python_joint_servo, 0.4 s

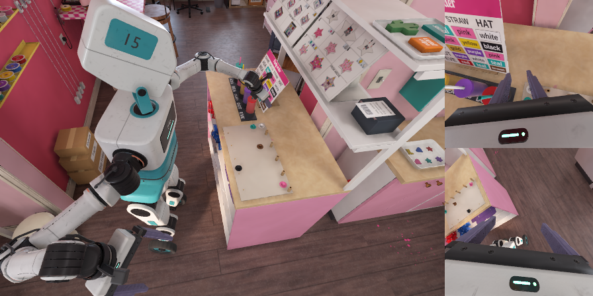R joints 96 127 -50 121 -56 103 -151, 211 -466 1191, 42 19 -89, -33 -88 -34, 128. L joints 79 63 -75 98 -127 83 71, 583 440 1018, 46 33 -82, 58 -81 0, 44. Torso joints 407. Base. Camera 378 -573 1878, -2 61 -80, 100 9 4
right.servo_j([1.672, 2.224, -0.880, 2.107, -0.979, 1.803, -2.631])
right.gripper.move(0.128)
left.servo_j([1.372, 1.100, -1.313, 1.719, -2.215, 1.453, 1.236])
left.gripper.move(0.044)
torso.move(0.407)
base.move(0.000, 0.000, 0.000)

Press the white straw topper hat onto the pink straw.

right.servo_j([1.670, 2.223, -0.875, 2.105, -0.977, 1.805, -2.629])
left.servo_j([1.285, 0.970, -1.408, 1.699, -2.347, 1.449, 1.492])
torso.move(0.406)
